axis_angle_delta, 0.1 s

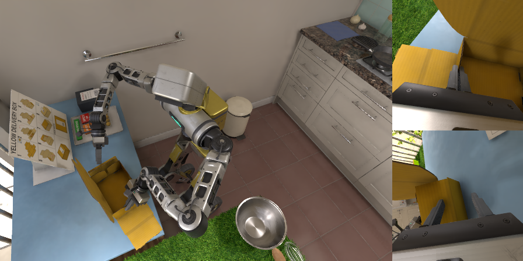R 468 -175 79, 46 60 -65, 0 -73 -68, 64. L 460 104 51, 67 1 -74, 2 -100 0, 3. Base. Camera 438 530 1057, -38 -46 -80, -80 61 3

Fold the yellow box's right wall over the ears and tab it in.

right position: -0.2 3.6 1.0; rotation: 0.22 -0.86 -0.46 2.1; gripper: 5.8
left position: 0.0 -0.1 -0.1; rotation: 0.08 0.68 -0.73 0.3; gripper: 0.0
base: 0.0 0.0 0.0
